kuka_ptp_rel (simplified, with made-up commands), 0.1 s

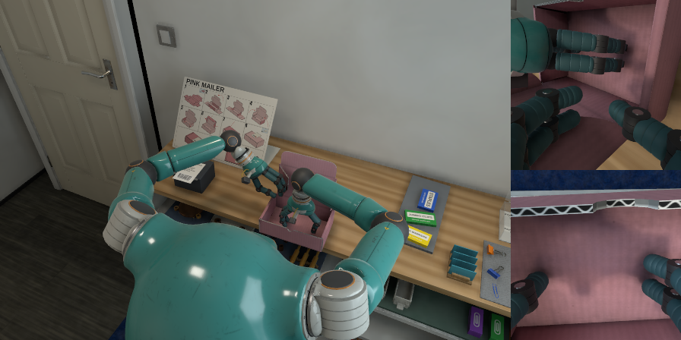R joints 77 28 -72 85 69 -82 -20, 479 -13 840, 11 3 -99, -3 100 2, 80, tips 0 -50 145, 12 48 147, -12 48 147. L joints 59 49 -46 86 104 -66 -54, 508 86 931, 2 -70 -71, -1 71 -70, 23, tips 0 20 146, 12 -19 147, -12 -21 147. Torso joints 486. Base. Camera -423 -282 1890, 68 33 -65, 42 -91 -1

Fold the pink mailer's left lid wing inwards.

R: GRIP(88.3)
L: PTP_REL {A1 -1.56, A2 1.68, A3 0.57, A4 2.79, A5 0.01, A6 0.51, A7 0.67}
L: GRIP(23.1)
